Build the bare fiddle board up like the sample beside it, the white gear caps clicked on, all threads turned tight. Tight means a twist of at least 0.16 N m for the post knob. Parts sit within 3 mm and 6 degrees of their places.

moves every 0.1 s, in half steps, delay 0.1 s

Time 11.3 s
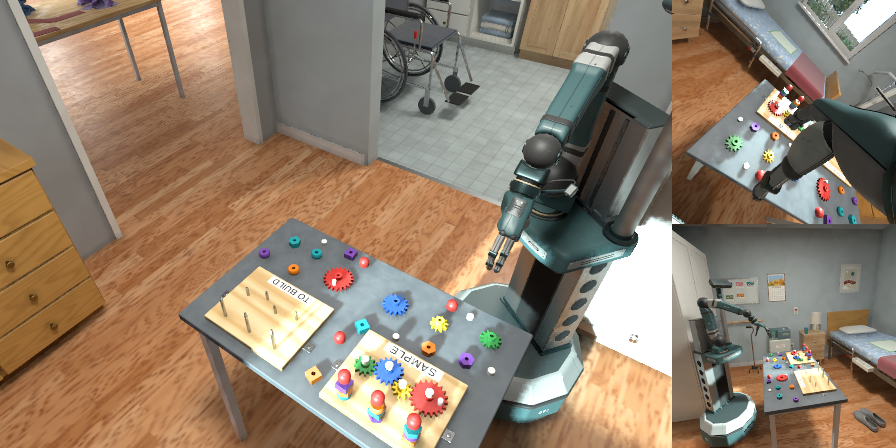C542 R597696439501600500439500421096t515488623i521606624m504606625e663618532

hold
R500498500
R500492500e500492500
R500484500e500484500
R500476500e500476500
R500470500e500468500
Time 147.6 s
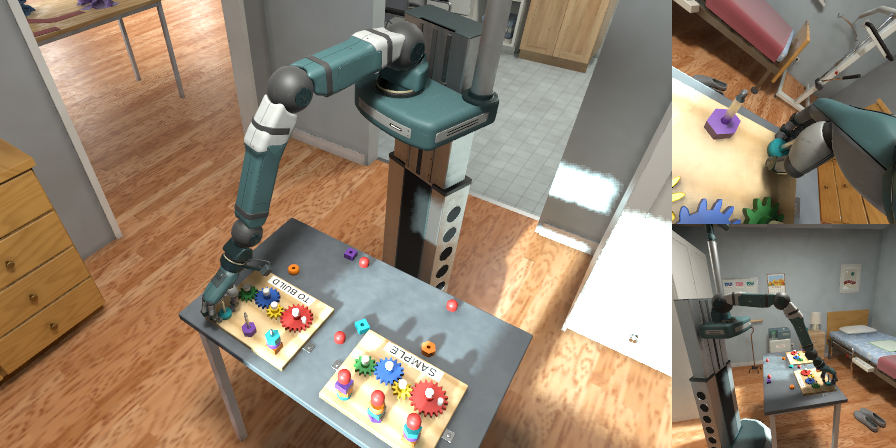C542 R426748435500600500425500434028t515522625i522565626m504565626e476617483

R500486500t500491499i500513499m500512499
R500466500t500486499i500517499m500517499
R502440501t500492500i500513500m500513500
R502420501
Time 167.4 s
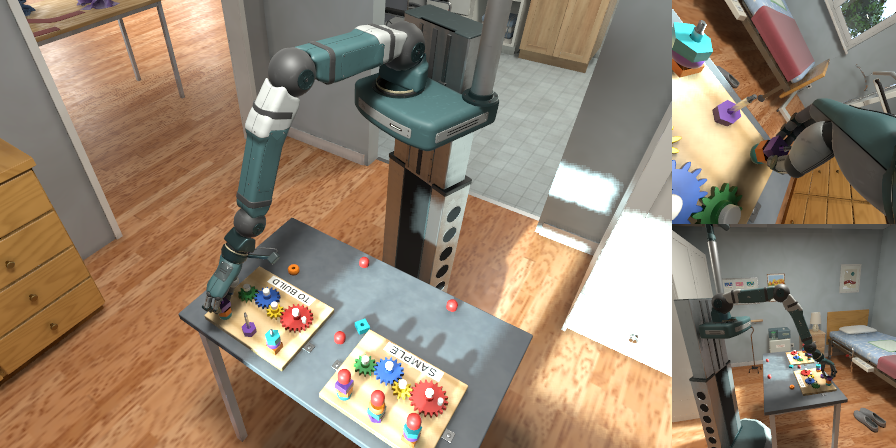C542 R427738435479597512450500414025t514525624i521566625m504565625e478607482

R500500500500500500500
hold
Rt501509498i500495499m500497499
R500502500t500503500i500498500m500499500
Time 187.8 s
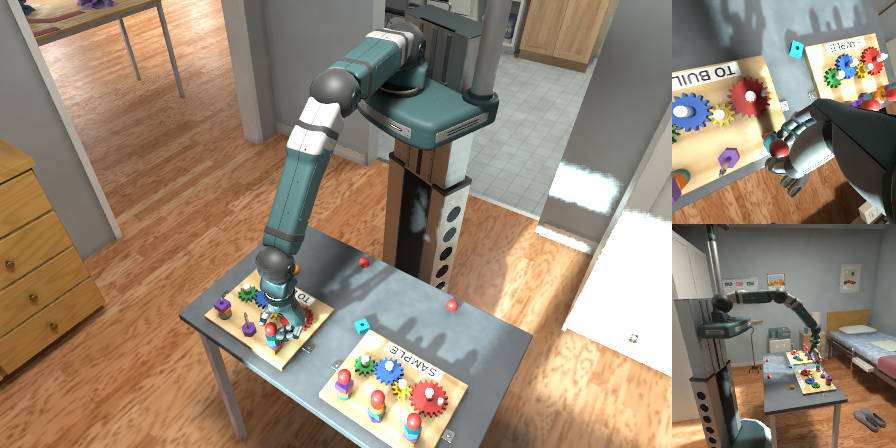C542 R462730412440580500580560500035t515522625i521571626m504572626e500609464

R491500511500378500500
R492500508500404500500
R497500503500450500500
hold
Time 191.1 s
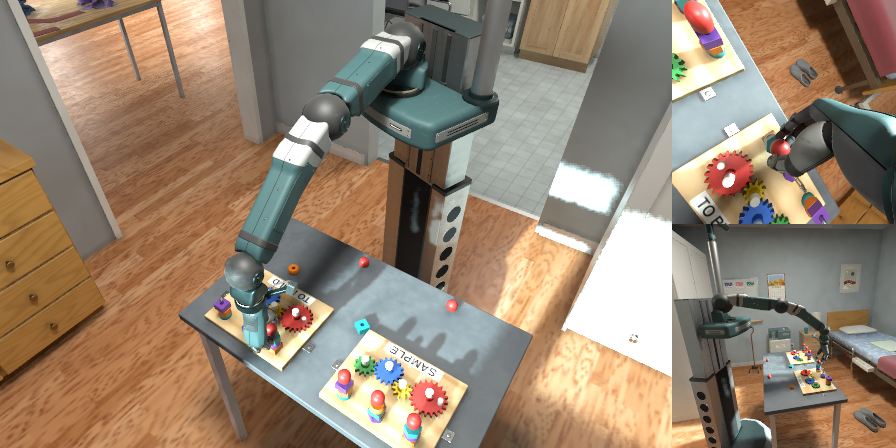C542 R462730410524580555468560427025t515526624i522566625m504567625e495624468

R488500508499618502500
R489498510499618502500t503511497
R493498512500618500500
R496498514500618500500
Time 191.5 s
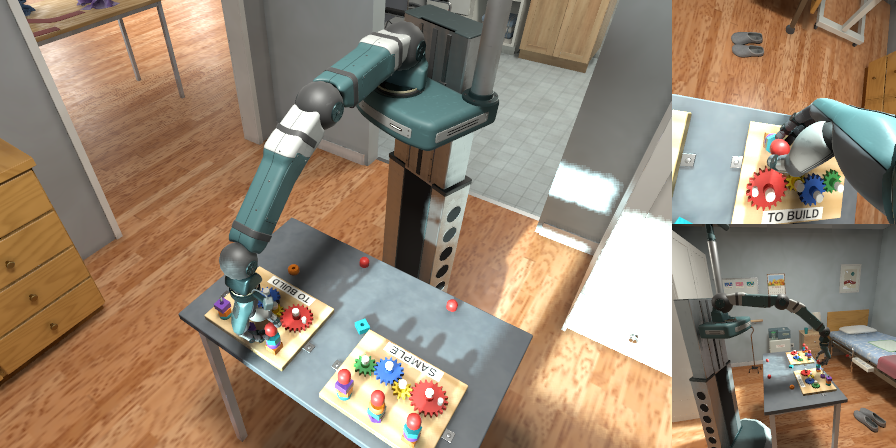C542 R461730410557580518424560476025t515526624i522566625m504567625e492617469

R498498514500618500500
R501498513500618500500
R503498512500618500500
R508498512501620498500
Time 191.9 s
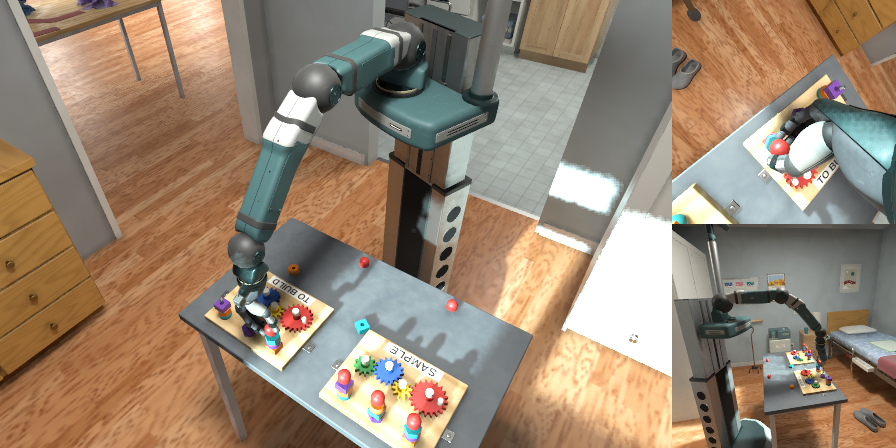C542 R460731411551580468432560542025t515526624i522566625m504567625e491609470

R510498511501618498500
R511498509501618498500
R513498506500618500500
R512498503500612500500
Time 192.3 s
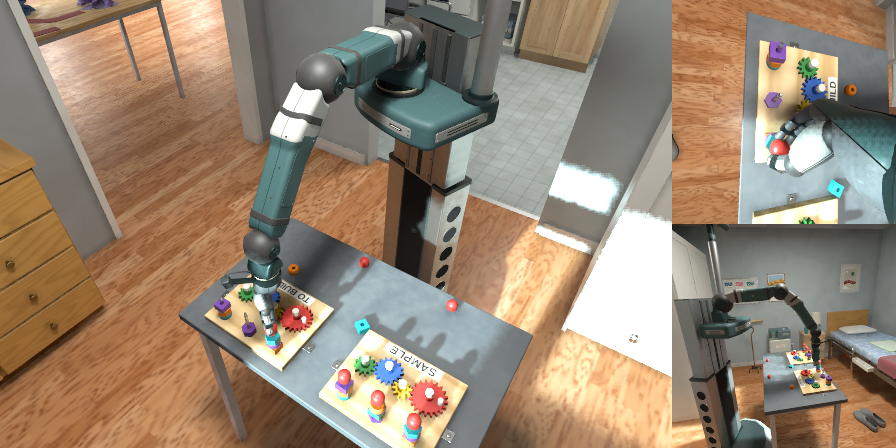C542 R460730412510580440487560579025t516526624i522566625m504567625e494604469

R508498501500572500500
R504498502501528498500
hold
hold
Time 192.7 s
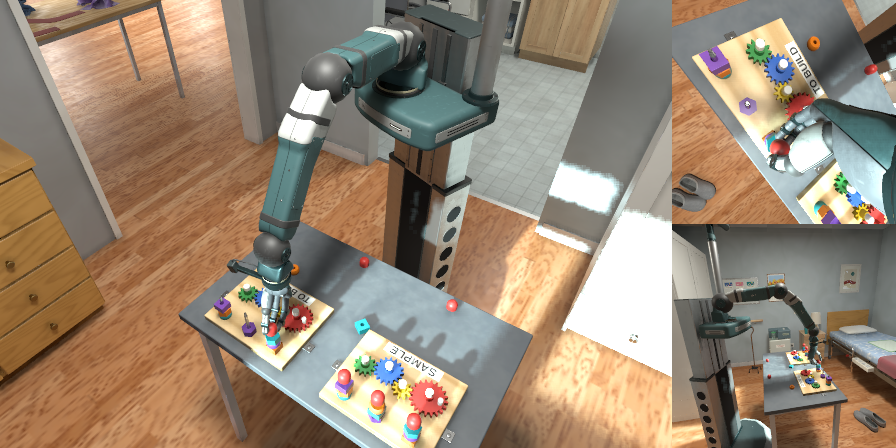C542 R461730412478580444529560574025t516527624i522566625m504567625e497603467

R501498503500500500500
hold
R499498502500498500500t500505499i499496499m500498500
R499498502500496500500t499500500i500500501m500500501
R499496502500482500500t500498500i500502500m500502500
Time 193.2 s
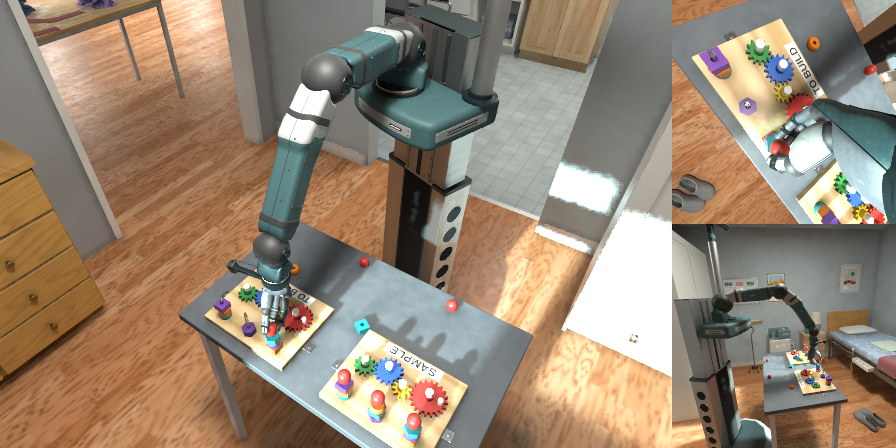C542 R461730412479580444529560575026t516526624i521566625m504567625e497603467

R496498500500460500500t500497500i500503500m500504500
R491498500500430500500m500503499
R487500499500402500500
R486500496500386500500
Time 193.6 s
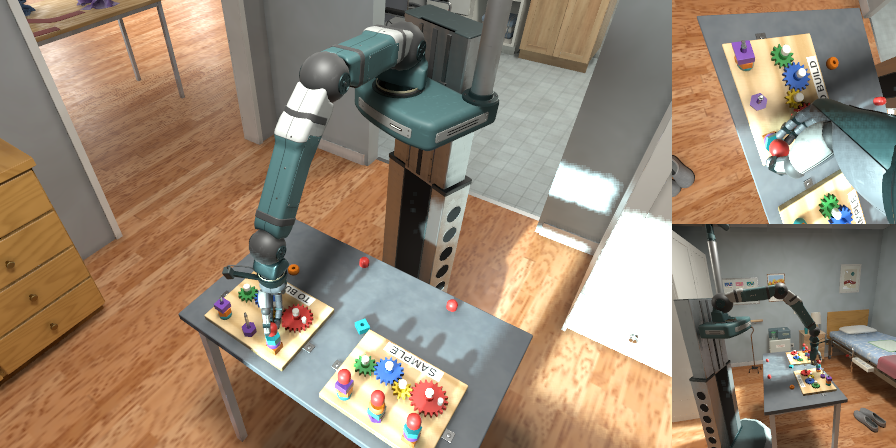C542 R460730412501580440500560580032t515523624i521569626m504571625e495603468

R488500493500380500500i500502500
R490500489500378500500
R494500489500378500500t500499500
R497500488497378501500
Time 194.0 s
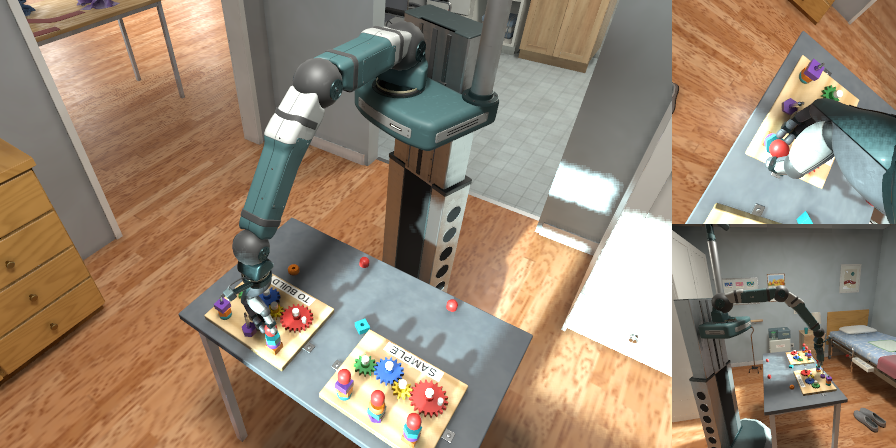C542 R460730411546580462439560552033t515523624i521571626m504571625e492607470

R499500487497378501500
R502500486500378500500
R504500486500378500500
R507500488500378500500
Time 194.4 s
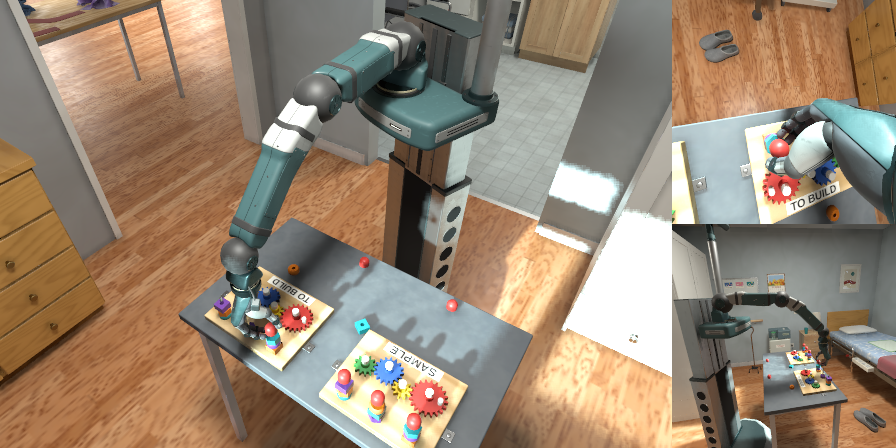C542 R460730410559580511422560486034t515522624i521571626m504571625e491615470

R511500490500380500500
R512500492500380500500
R512500497500378500500
R513498499499378502500
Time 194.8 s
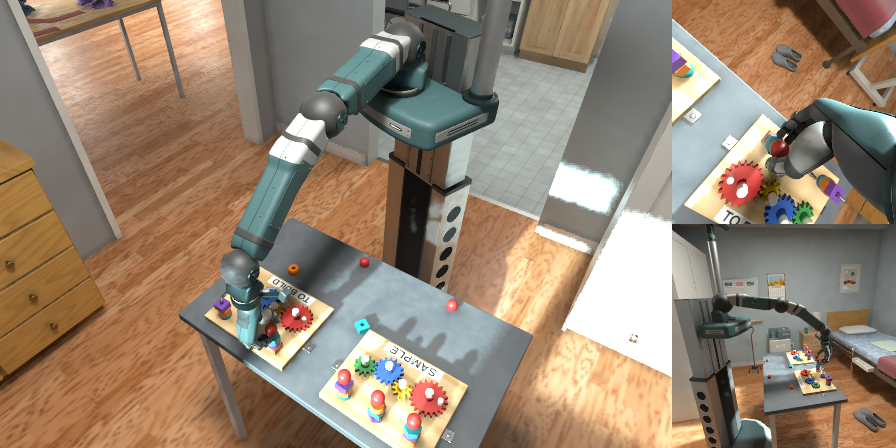C542 R461730410530580553461560431034t515522624i521571626m504571625e494624468

R514500502500378500500
R514500504500378500500
R514500508500380500500
R510498511500380500500
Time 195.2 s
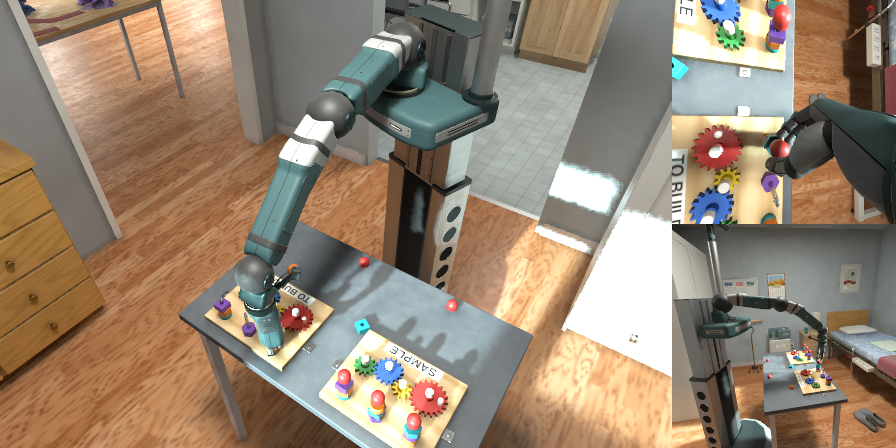C542 R462730411478580556529560425034t515522624i521571626m504571625e498622466

R508498512500380500500
R505500513500378500500
R503500514502378501500
R498500514503378499500
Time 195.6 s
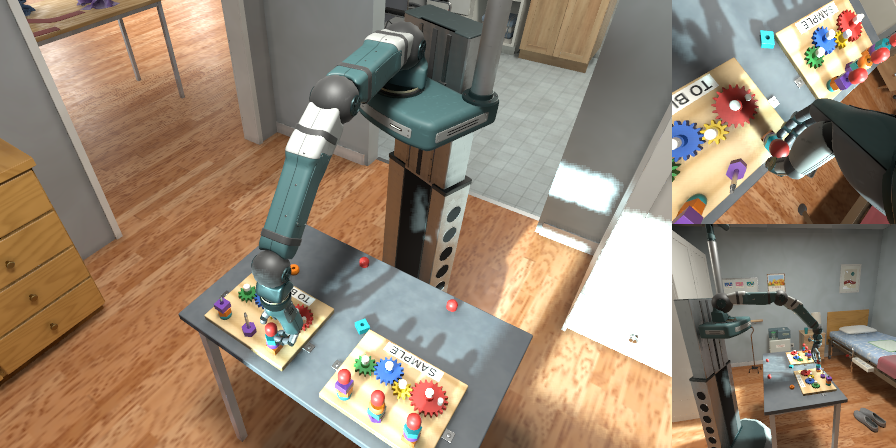C542 R462730412443580519575560474034t515522624i521571626m504571625e500613464

R495498515503378499500
R492500514500380500500
R491500511500380500500
R491498507500406500500
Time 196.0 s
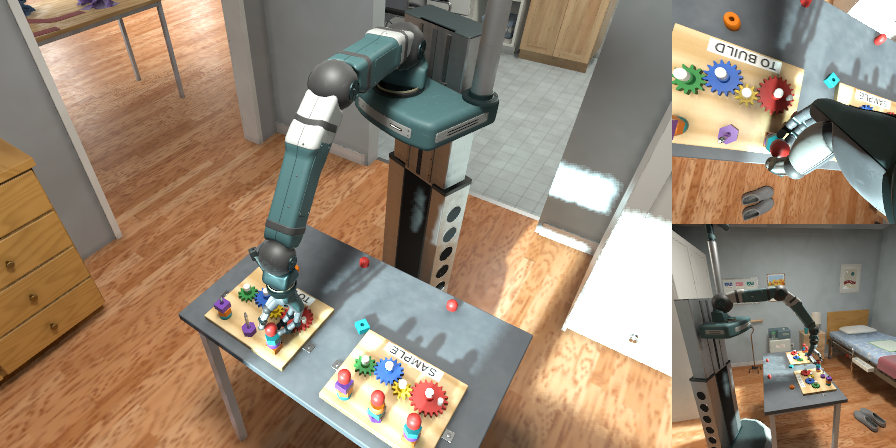C542 R462730413449580468568560542034t515522624i521571626m504571625e500606465

R497500503500450500500
hold
hold
hold
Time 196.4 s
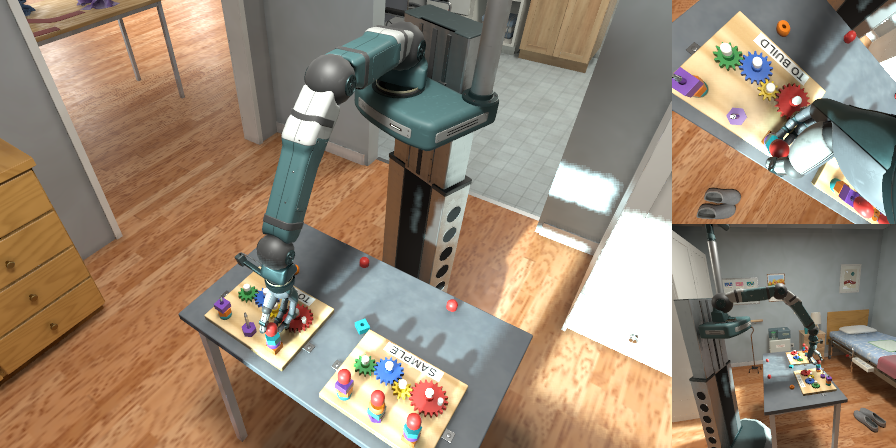C542 R461730413462580454551560562034t515522624i521571626m504571625e498603466

R503502499500502500500t500504500i500494499m501496500
R504504495500504500500
R504504495500512500500t500504500i500494500m500496500
R504502495500524500500t500499500i500501500m500496500
R504500495500548500500m500496500
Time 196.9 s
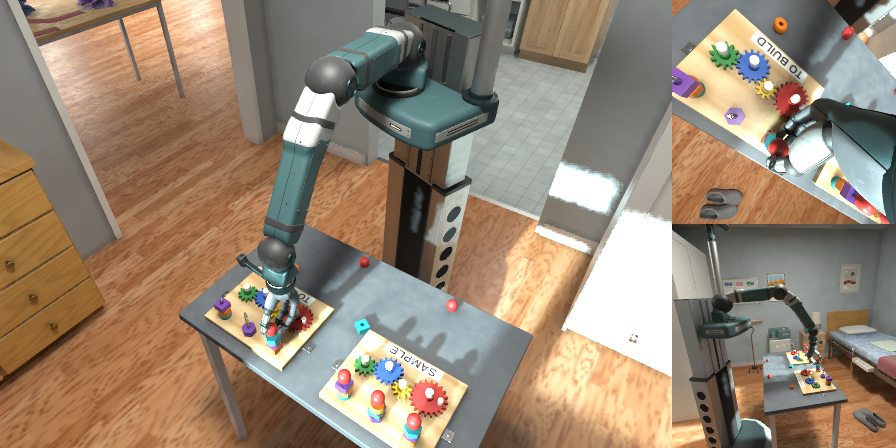C542 R462731412460580455553560559028t516524624i522567625m504567625e499604466

R505500493500570500500m500496500
R504500491500590500500t500501500i499499500m500501500
R503500488500602500500t500506499i499496499m500500499
R499500487500608500500t500510498i500494499m500498499
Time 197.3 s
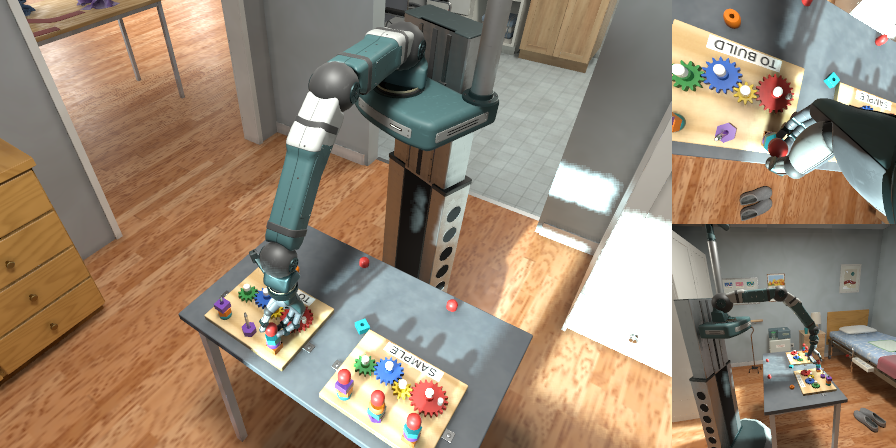C542 R462731412444580478574560529029t515523624i521569625m504565625e500607465

R497500488500610500500t500508499i500495499m500498499
R496500489500610500500t502507499i500495499
R495500491500610500500t503507499i499495499m500498500
R492500492499610502500t503506499m500499500
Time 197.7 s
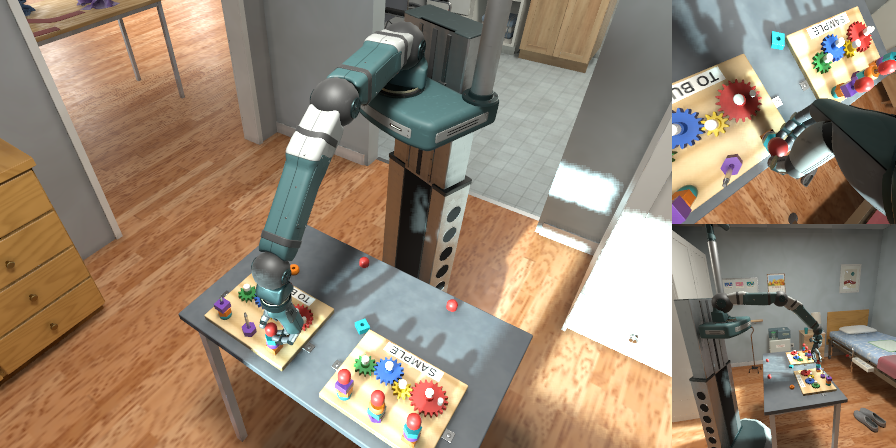C542 R462731411445580525573560468026t513525624i521567625m504565625e500615464

R490500493499610502500t504508499m500498500
R489500495499610502500t504509498i500494498m500498499
R488500497500610500500
R487500499500610500500t503511498i500492498m500497499
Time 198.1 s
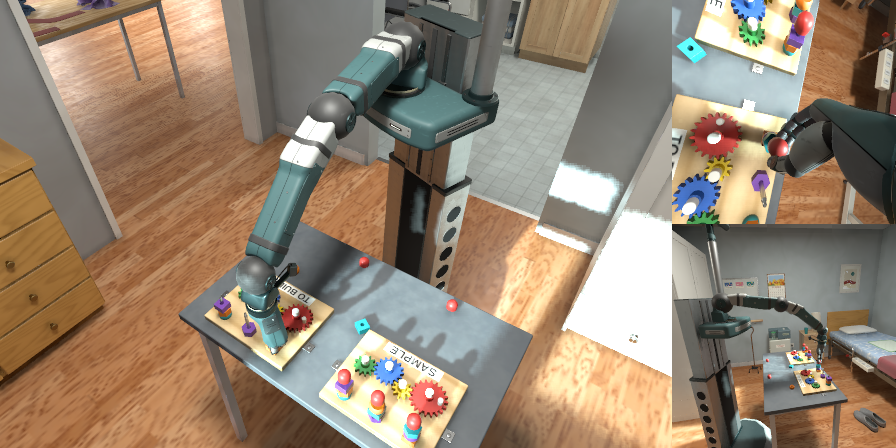C542 R461731410479580556528560425025t514525624i521567625m504564625e498624466

R488500502499610502500
R489500504499610502500t503509498i499493499
R489500506499610502500t504510498
R491500507500610500500t504511498
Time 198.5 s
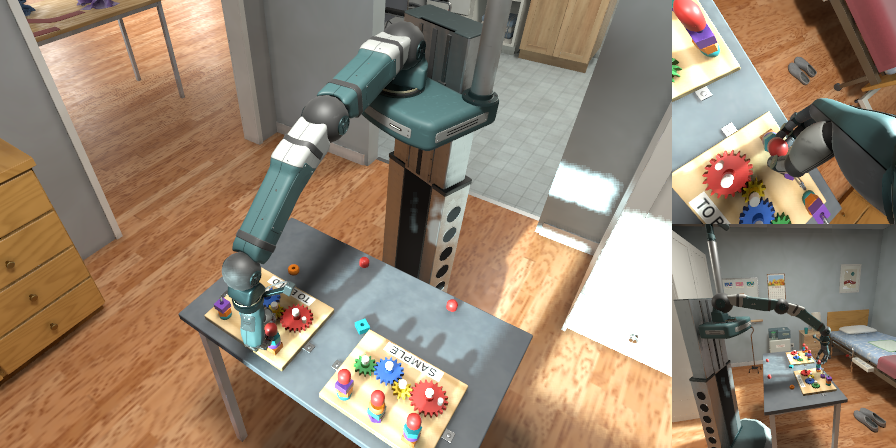C542 R461731411525580555466560428025t514525624i521567625m504564625e494625468

R493500510500610500500t504508499i500495499m500499500
R495500511500610500500t504509498i500494499
R497500512500610500500t504510498m500498500
R500500511500610500500t503511497i500493498m500497499
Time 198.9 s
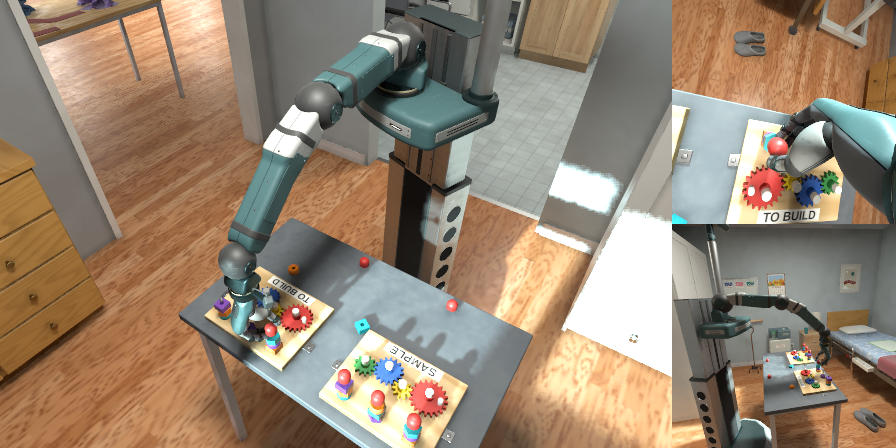C542 R460731411557580520425560474025t515525624i521567625m504564625e491618470

R502500510500602500500
R501500507500566500500
R499500502500526500500t504511498
hold
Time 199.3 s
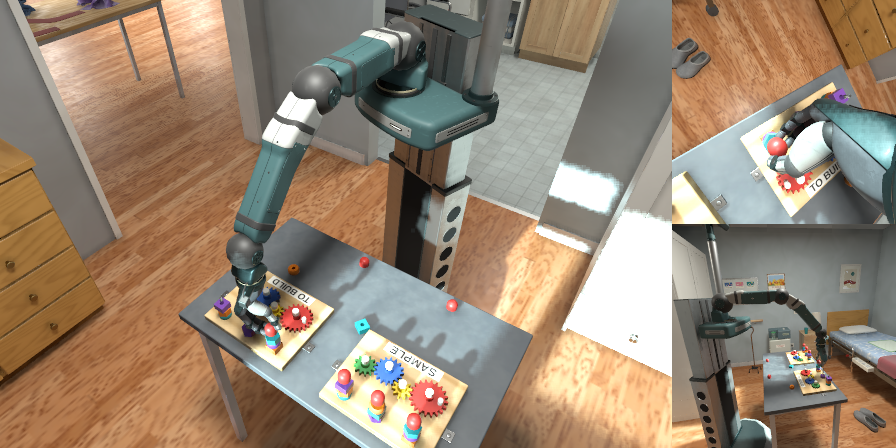C542 R461731412557580481424560526025t514525624i521566625m504563625e491610470

hold
R500498500500510500500t504515497i499491498
R500498500500522500500t505525492i499485495m501494497
R501500503500536500500t506532488i499480493m501491496
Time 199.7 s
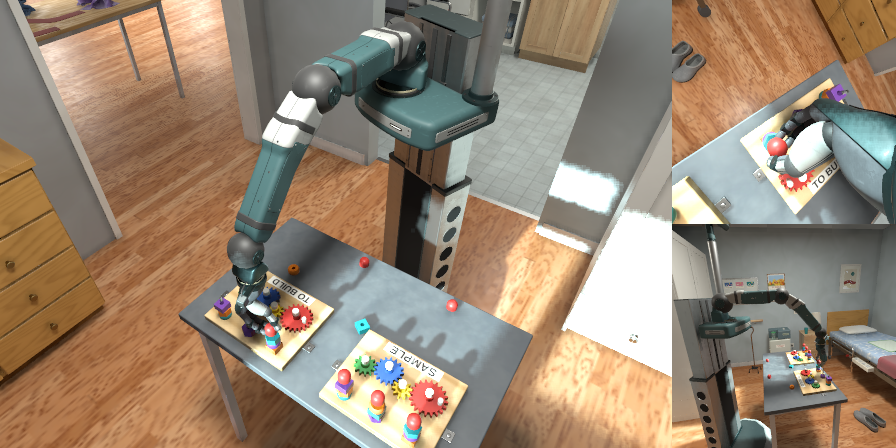C542 R461731412556580478426560530024t515525624i521566625m504563625e491610470

R501500503500546500500t506532488i499479492
R501500503500552500500t506533488m500491497
R501500503500554500500
R503500503500554500500
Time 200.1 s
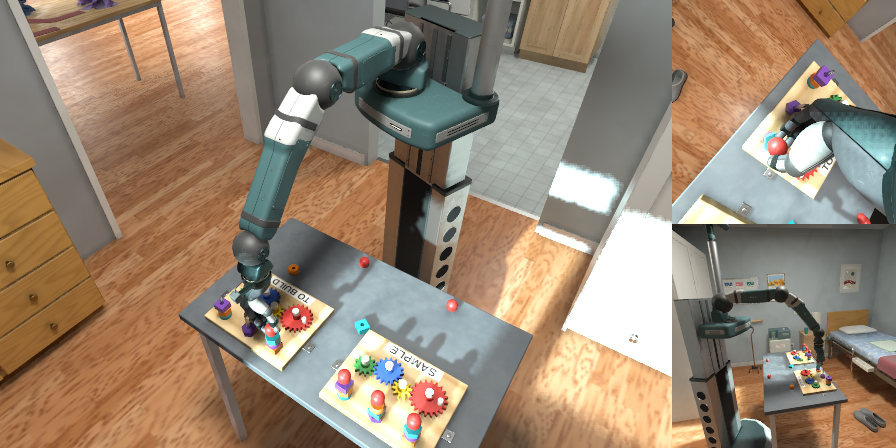C542 R461731412547580462439560551023t514526624i521566625m504562624e491607470

R503500503500552500500
R504500502500552500500
R504500502500550500500
R502500501500532500500
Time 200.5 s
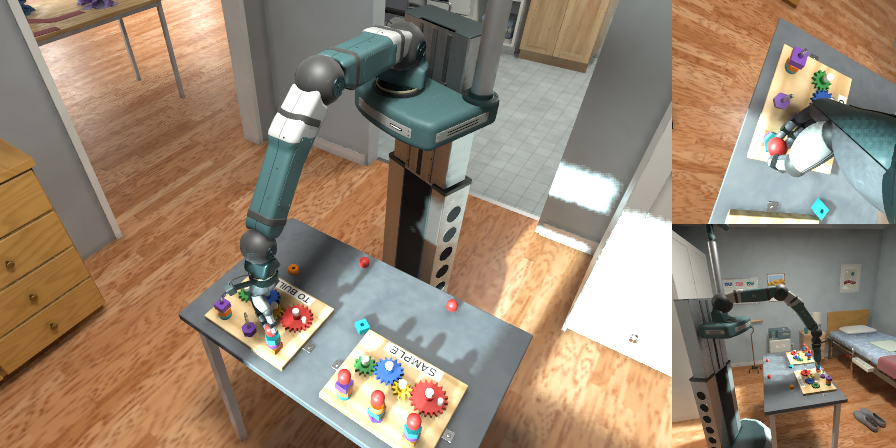C542 R461731412529580447462560570023t514526624i521566625m503562624e493605469

hold
hold
hold
R500500500500520500500
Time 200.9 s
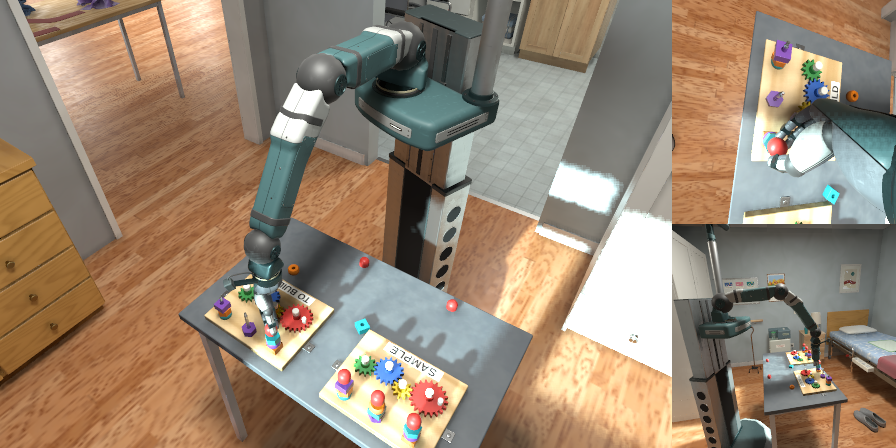C542 R461731412521580444472560575023t514526624i521566625m503562625e493604469

R502500501500540500500
R504500502500548500500
R504500502500546500500t509533487i499479492
R502500501500530500500
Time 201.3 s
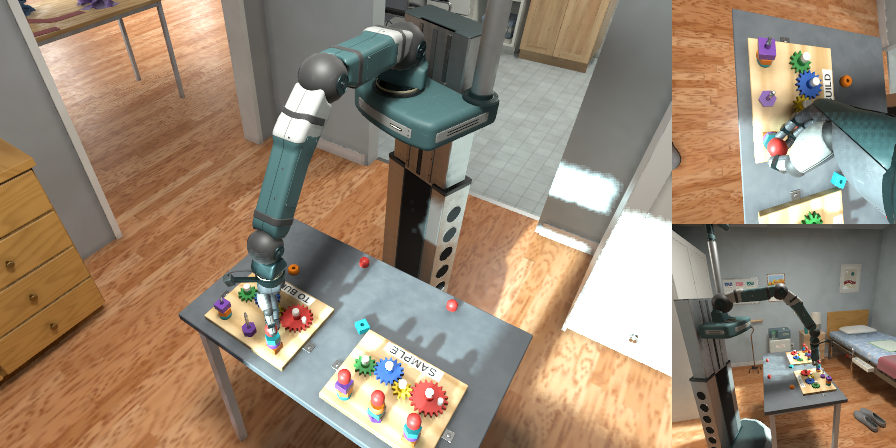C542 R461731412508580440490560579023t513526624i521565625m503562625e494603469

hold
hold
hold
R500500500500520500500
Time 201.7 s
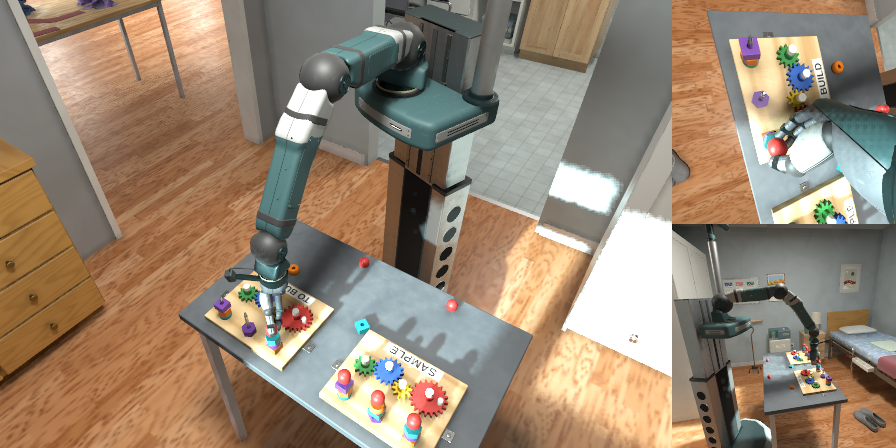C542 R462731412500580440500560580022t512527624i522565625m503563625e495603468

R503500499500540500500t511533487m501490496
R504500500500550500500
R503500499501548498500
R502500501501532498500t514532487i497478492
